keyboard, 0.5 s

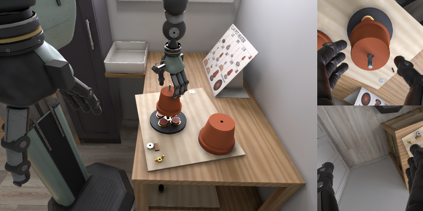R -156 233 207, 0 100 0, 30 0 95, 126, tips 0 -75 145, 23 74 147, 0 74 147, -23 74 147. L 52 445 643, -1 100 0, -65 -1 76, 86, tips 0 52 145, 23 -47 147, 0 -51 147, -23 -48 147. Base. Camera 642, 1 64 77, 100 -1 0

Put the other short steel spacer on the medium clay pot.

L> a1 r37 s1 z5 thumb 0 -1 0 middle 0 2 0
